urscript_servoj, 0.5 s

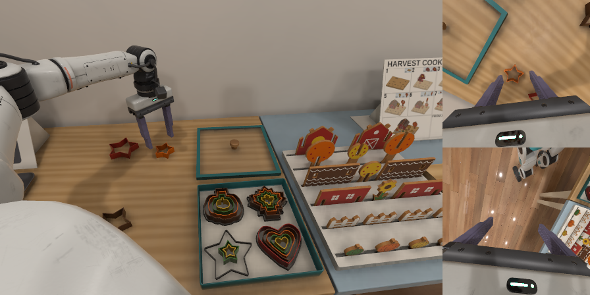R joints 155 78 -117 118 -61 115 -102, 301 -369 323, 0 0 -100, 56 83 0, 128. L joints 90 74 -97 67 -86 84 -99, 446 587 77, -1 -2 -100, -100 3 1, 74. Torso joints 398. Base. Head 40 40. Camera 135 55 527, 58 49 -64, 65 -76 0
servoj([2.6997, 1.3554, -2.0494, 2.0528, -1.0599, 2.0137, -1.7859]) # right
rq_move(0) # right
servoj([1.5652, 1.2957, -1.6887, 1.1747, -1.5093, 1.4638, -1.7259]) # left
rq_move(107) # left
set_torso([0.398])
set_base([0.000, 0.000, 0.0000])
set_head([0.7013, 0.6992])

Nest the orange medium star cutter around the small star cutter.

servoj([1.5130, 1.2717, -1.6998, 1.1366, -1.5084, 1.3986, -1.7373]) # left
set_base([0.000, 0.000, -0.0001])
